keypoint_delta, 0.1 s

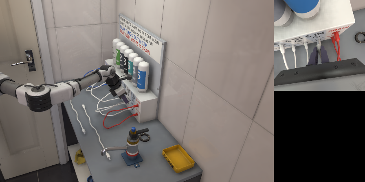R -28 743 1107, 42 89 20, 43 0 -90, 12. Base. Camera 856, 2 52 85, 100 -5 0

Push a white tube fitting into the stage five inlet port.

R501499501506501489496501510 B500500500
